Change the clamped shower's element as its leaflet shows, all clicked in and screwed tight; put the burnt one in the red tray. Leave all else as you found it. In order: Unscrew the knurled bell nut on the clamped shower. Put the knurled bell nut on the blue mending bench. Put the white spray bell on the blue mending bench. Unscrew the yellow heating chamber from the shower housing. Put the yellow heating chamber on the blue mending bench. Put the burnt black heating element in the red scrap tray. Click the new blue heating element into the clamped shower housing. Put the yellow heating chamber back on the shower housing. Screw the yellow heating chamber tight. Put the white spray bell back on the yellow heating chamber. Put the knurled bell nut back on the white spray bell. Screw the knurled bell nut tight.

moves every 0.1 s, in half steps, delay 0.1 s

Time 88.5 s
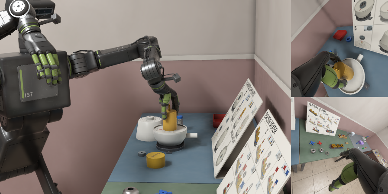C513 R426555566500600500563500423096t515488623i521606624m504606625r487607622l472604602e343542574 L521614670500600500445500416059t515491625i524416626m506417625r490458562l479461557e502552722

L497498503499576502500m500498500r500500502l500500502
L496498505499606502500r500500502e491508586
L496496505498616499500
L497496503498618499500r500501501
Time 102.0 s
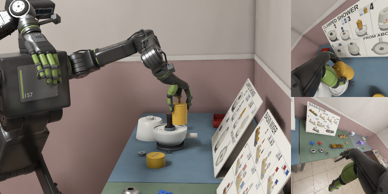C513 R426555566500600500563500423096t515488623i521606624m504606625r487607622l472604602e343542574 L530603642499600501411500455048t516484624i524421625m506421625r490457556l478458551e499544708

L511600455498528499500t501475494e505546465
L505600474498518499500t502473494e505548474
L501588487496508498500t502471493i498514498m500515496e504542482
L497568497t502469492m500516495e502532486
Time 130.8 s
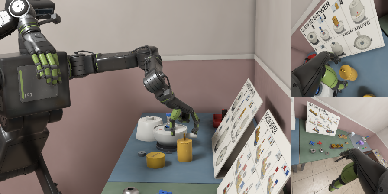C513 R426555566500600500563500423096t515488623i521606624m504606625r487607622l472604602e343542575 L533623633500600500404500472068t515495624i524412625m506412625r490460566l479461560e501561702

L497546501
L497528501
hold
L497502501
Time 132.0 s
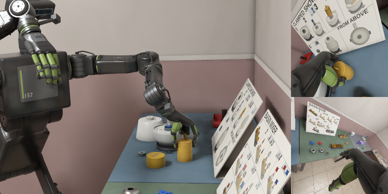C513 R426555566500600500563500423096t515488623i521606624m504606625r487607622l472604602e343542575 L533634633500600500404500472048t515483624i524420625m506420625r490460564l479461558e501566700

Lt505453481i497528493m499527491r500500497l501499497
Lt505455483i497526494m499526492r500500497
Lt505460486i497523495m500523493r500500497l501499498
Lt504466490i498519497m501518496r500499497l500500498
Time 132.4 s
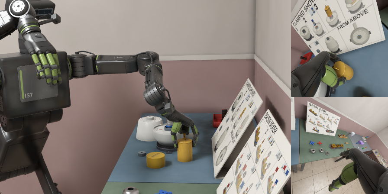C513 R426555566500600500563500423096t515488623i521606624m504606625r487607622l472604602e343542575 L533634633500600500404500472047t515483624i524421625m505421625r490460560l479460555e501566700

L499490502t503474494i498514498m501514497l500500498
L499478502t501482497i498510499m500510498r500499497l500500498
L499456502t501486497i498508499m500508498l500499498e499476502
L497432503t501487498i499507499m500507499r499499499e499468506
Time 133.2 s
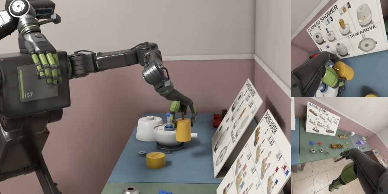C513 R426555566500600500563500423096t515488623i521606624m504606625r487607622l472604602e343542574 L532611637500600500406500466048t515484624i524422625m506421625r490457556l478459551e501557704

L477414577500458500500l500499500e494448539
L472426588502450501500t504459486i497522495m500521494e487430540
L470444598502446501500t503464489i497519496m500518495e482430545
L468462606502442501500t502471493i497515498m500515497e483446554
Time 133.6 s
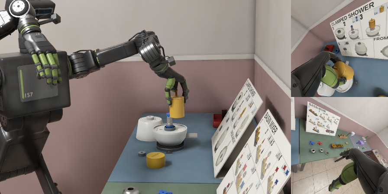C513 R426555566500600500563500423096t515488623i521606624m504606625r487607622l472604602e343542574 L526594654500600499422500438047t515484624i525422625m506421625r490457556l478458551e500546713

L472502593502450501500t502476495i498512498m501512497r499499499e491474546
L483550558502468501500t501480496i498511499m501510498e502506525
L493576525502486501500t501482497i499510499m501510498
L497572507t501481497i499511499
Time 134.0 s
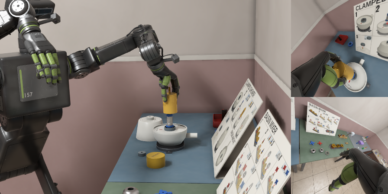C513 R426555566500600500563500423096t515488623i521606624m504606625r487607622l472604602e343542574 L522599670500600499444500417049t515484624i524421626m506421626r490457556l478458551e498540723

L497552503t502473494i498515498m500514497
L495532502t503465490i498518496m500517495
L497516503t503463489m500518495
L497506501t503464490m500517495
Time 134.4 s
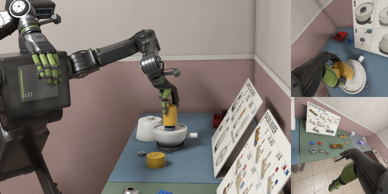C513 R426555566500600500563500423096t515488623i521606624m504606625r487607622l472604602e343542574 L521609670500600500444500417048t515484624i524422625m506422625r489457556l478458551e500545722

Lt503465490
Lt503467491i497517497m500516495
Lt503470492i497515497m500515496
L497498501t503472494i498514498m500513497
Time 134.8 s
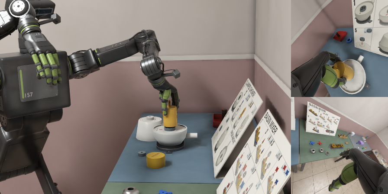C513 R426555566500600500563500423096t515488623i521606624m504606625r487607622l472604602e343542574 L522610670500600500444500417048t515484624i524422625m506421625r489457556l478458551e500545722

Lt502474494i498513498
Lm501512497
Lt502475495i498513498
Lt502474495
Lt502473494i498514498m500513497
L497498501
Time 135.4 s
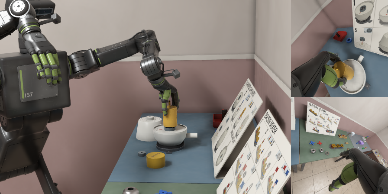C513 R426555566500600500563500423096t515488623i521606624m504606625r487607622l472604602e343542574 L521610670500600500444500417048t516485625i524422625m506421625r489457556l478458551e500545722

L496502500t502471493m500514496
L495506502t502468492i498516497m500515496
L496508500i498517497m500516496
L497508501t502467492
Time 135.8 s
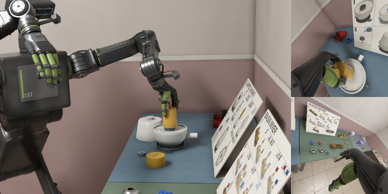C513 R426555566500600500563500423096t515488623i521606624m504606625r487607622l472604602e343542574 L521612670500600500444500417048t516484624i524422625m506421625r489457556l478458551e500546722

L497506501
L497504501
L497502501t502470492i498515497m501515496
Lt502471493m501514496
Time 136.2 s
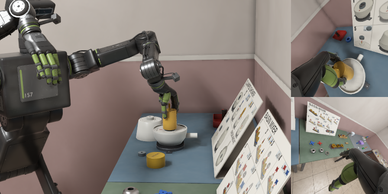C513 R426555566500600500563500423096t515488623i521606624m504606625r487607622l472604602e343542574 L521613670500600500444500417048t516484625i524422625m506421625r489457556l478458551e500546722

hold
Lt501472494i498514498
L497498501500526500500
L497498501500572500500e496500549
L497500503500604500500
L497500503500614500500e492548606
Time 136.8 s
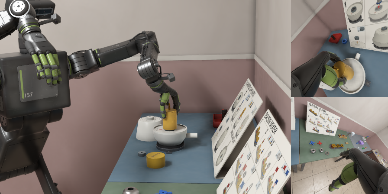C513 R426555566500600500563500423096t515488623i521606624m504606625r487607622l472604602e343542574 L521613670500600500426500433048t515484625i524421625m506421625r489457556l478458551e500547727

L497500503500616500500t502471493i498515497
L497498503500618500500
L497498503500612500500t502469492i497517497m500516496
L497498503498604499500t502468491i497518497
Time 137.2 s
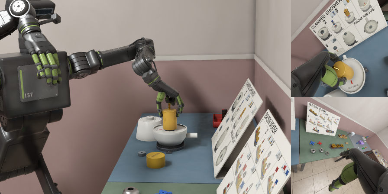C513 R426555566500600500563500423096t515488623i521606624m504606625r487607622l472604602e343542574 L521614670499600501401499512048t516484625i524421625m506421625r489457556l478458551e496558750

L497498503498598499500t502467491m500517496
L497498501499592502500
L499498502499588502500t502468491
L499498502499586502500t502470492i498518497m500517496
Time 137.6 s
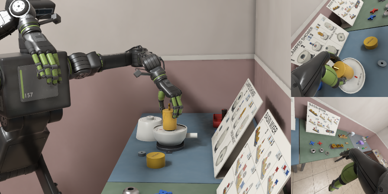C513 R426555566500600500563500423096t515488623i521606624m504606625r487607622l472604602e343542574 L521614670500600501435499576048t516483624i524421625m506421626r489457556l478458551e489568763

L499498502499584502500
L500498500500584500500t502472493i498516497m500515496
L500498500500588500500t502473493
L500500500499592502500
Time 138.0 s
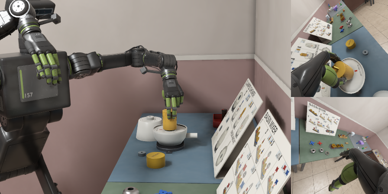C513 R426555566500600500563500423096t515488623i521606624m504606625r487607622l472604602e343542574 L521614670500600500492500600048t516484624i524421625m506421626r489457556l478458551e490567762

L500500500501598503500t501473494
L500500500502608501500t500472493
L500500500500616500500
L500500500500616500500
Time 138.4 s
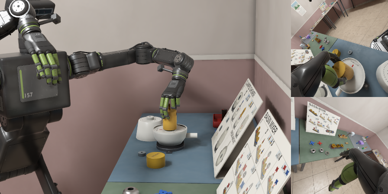C513 R426555566500600500563500423096t515488623i521606624m504606625r487607622l472604602e343542574 L522614670500600500561500579048t516484624i524421625m506421625r489457556l478458551e497561748

L500500500502616501500t500470492i498517497m501516496
L502500501502618501500e513482387
L502498501503604499500
L502498501503558499500
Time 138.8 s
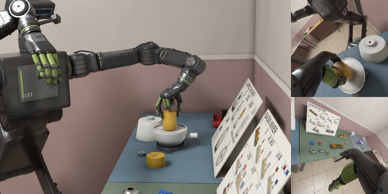C513 R426555566500600500563500423096t515488623i521606624m504606625r487607622l472604602e343542574 L522614670500600499600501505048t515483624i524421625m506420625r489457556l478458551e503559725

L501498503503518499500
L501498503
Lt502471493
Lt502481497i498511499m500511498
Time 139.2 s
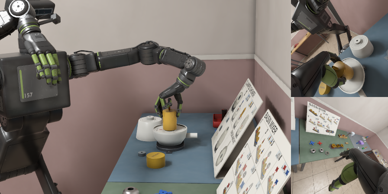C513 R426555566500600500563500423096t515488623i521606624m504606625r487607622l472604602e343542574 L522614670500600499598500479048t514483624i524421625m506420626r489457556l478458551e503558720

Lt500496500i500503500m500503500
Lt500502500i500499500m500499500
Lt500503500i500497500m500497500
Lt500508500i500495500m500495500r500501501l500500501
Lt500506500i499495500r500502504l501502503
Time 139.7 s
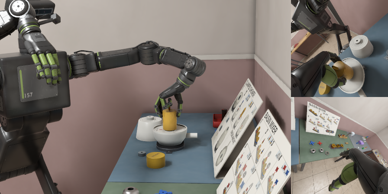C513 R426555566500600500563500423096t515488623i521606624m504606625r487607622l472604602e343542574 L522614670500600500598500479053t514485624i525418625m506417626r489457556l478458551e503558720

Lt501503500i499497500m500497499l501503504
Lt501500500i499502500m500502500r500501506l500501504
L496496500500486500500t501502500i500501500m500501500l500500503
L496496500500444500500r500500504l500500503e499502537
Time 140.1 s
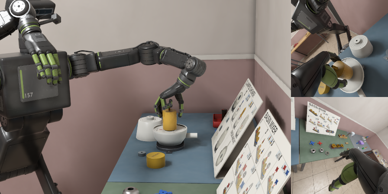C513 R426555566500600500563500423096t515488623i521606624m504606625r487607622l472604602e343542574 L522614670500600500598500479062t515491624i524414626m506414625r490459560l478460555e503558720

L497498503500404500500t500501500i500499500
L497496503500386500500r500500502l501500502e487504599
L497496503498382499500
L495496502498382499500l501500501
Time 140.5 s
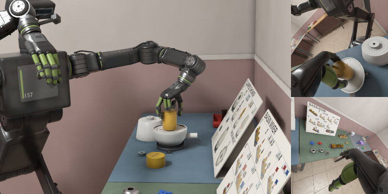C513 R426555566500600500563500423096t515488623i521606624m504606625r487607622l472604602e343542574 L522614670500600501593500538063t515492624i524414626m506415626r490459564l478460558e501559733

L496496500498384499500r500501501l500501501
L496494498498392499500
L496494498498400499500
L496496500498408499500
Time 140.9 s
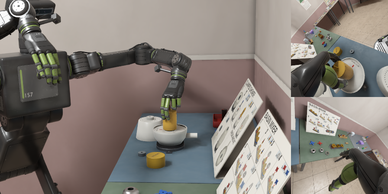C513 R426555566500600500563500423096t515488623i521606624m504606625r487607622l472604602e343542574 L522614671500600501533499594063t515492624i524414626m506415626r490460566l478461560e494564755

L496496500498412499500
L496496500498416499500
L496496500500418500500
L496496498500416500500
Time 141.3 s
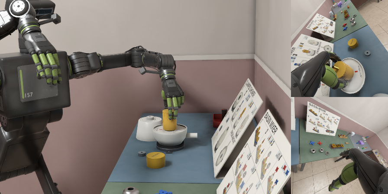C513 R426555566500600500563500423096t515488623i521606624m504606625r487607622l472604602e343542574 L521614671500600500469500595063t515492624i524414626m506415626r490460566l478461560e489568764

L496498498501414498500
L498498499501410498500
L497496501500404500500e529470445
L498496499500396500500
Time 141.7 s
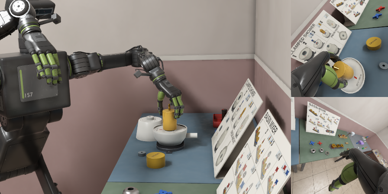C513 R426555566500600500563500423096t515488623i521606624m504606625r487607622l472604602e343542574 L521614671500600500418500557063t515492624i524414626m506415626r490460566l478461560e491567761

L499496497501388498500
L499500497503384499500e538456385
L498498499502382501500t500498500i500502500m500502500e527456385
L498496499502382501500t500493500i500503500m500504499
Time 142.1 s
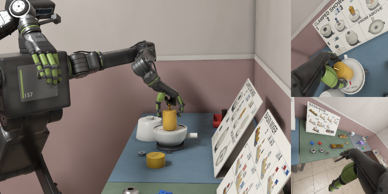C513 R426555566500600500563500423096t515488623i521606624m504606625r487607622l472604602e343542574 L521614670500600499402500481063t515492624i524414626m506415626r490460566l478461560e499558742

L498498499502386501500t500498500i500502500m500502500e509474401
L496498500504422502500t500496500i500510500m500505500
L497494501503468499500t500496500i500505500m500505500
Li500501500m500501500
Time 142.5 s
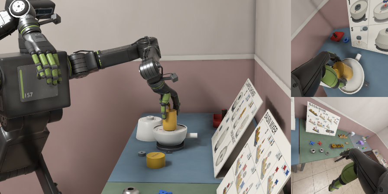C513 R426555566500600500563500423096t515488623i521606624m504606625r487607622l472604602e343542574 L521614669500600499442500419055t515488625i524419626m506418626r490460566l478461560e502553723

L496498500500500500500t499500500i500501500m500501500
L496498500t501483498i499510499m500509498r500500499l501500499
Lt503465491i498519496m500518495r500500497l501500497
Lt504453482i497526493m499525491
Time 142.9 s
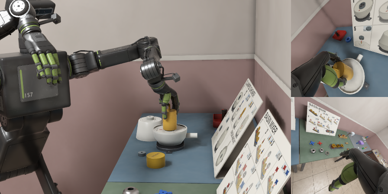C513 R426555566500600500563500423096t515488623i521606624m504606625r487607622l472604602e343542574 L521614670500600500444500417050t515485625i524421626m506419626r490460566l478461559e502553722

L497496501500502500500m499524492r500500497l501499497
L497496501500538500500t505453482i497527493m499526492r500500497l501499497e497492523
L497498503500584500500t504455483i497526493m500525492
L496498505500610500500t503460486i498523495m501522494r500500497l500500498
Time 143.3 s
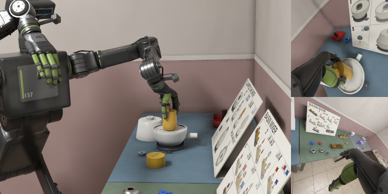C513 R426555566500600500563500423096t515488623i521606624m504606625r487607622l472604602e343542574 L522614670500600500435500424047t515483624i524422625m505421625r490460562l479460555e502552725

L498498505500616500500t502467490i499519496m501517495l500500498
L498498505500616500500t500475494i499515498m501513497r500499497l500500498
L496498505500616500500t499481496i498511498m501510498l500499498
L497498503500610500500t499484497i498510498m501509498r500499498
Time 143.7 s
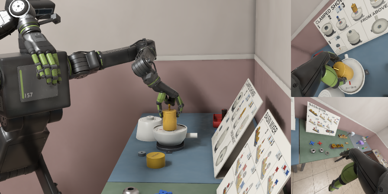C513 R426555566500600500563500423096t515488623i521606624m504606625r487607622l472604602e343542574 L521614670499600500400499497048t516484624i525422625m506421625r490460559l479460553e498558746

L498498504500602500500r500499498l500499499
L498498504498596499500t499477495i498514498m500513497l500499499
L498498504498588499500t501465490i498520496m499518495r500498500l500499500
L500498504499584502500t502455484i497525494m499523493r500498500
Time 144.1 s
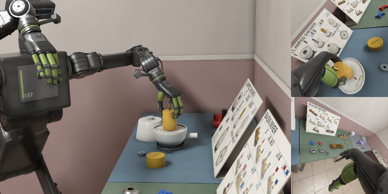C513 R426555566500600500563500423096t515488623i521606624m504606625r487607622l472604602e343542574 L521614670500600501427500568049t516485624i524422625m507421625r490458556l478459551e490567762

L501498503499584502500t502454483i497526494m499524492
L501498503499582502500t502456484i497525494
L502498501499582502500t502460487i497523495m500521494
L504498502500588500500t501464489i497520496m501519495l500500499
